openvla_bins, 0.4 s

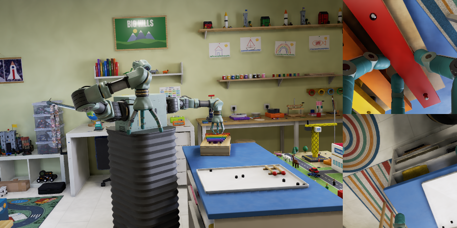R -124 69 1460, 5 99 11, 77 -11 63, 142, tips 0 -82 147, 71 41 147, -71 41 147. L 365 154 2533, 4 99 16, 20 -16 97, 31, tips 0 29 146, 16 -13 144, -16 -13 143. Base. Camera 557, -5 -99 -11

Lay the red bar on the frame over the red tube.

128 128 128 128 128 128 255 128 128 128 128 128 128 128 128 128 128 128 129 128 128 128 61 128 140 131 133 121 130 124 122 130 128 128 128
